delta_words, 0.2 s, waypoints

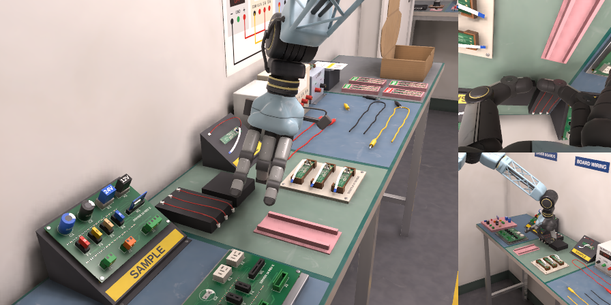R 48 440 775, -21 97 -13, -25 -18 -95, 6, tips 0 -16 158, 30 125 157, 0 14 160, -30 125 157. Camera 507, -2 44 90, 100 5 0

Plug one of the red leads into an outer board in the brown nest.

R left 36 down 2 near 18 tipnear 1 cw 12 tipleft 3 open 1t500500500i500499501m500500500r500500500
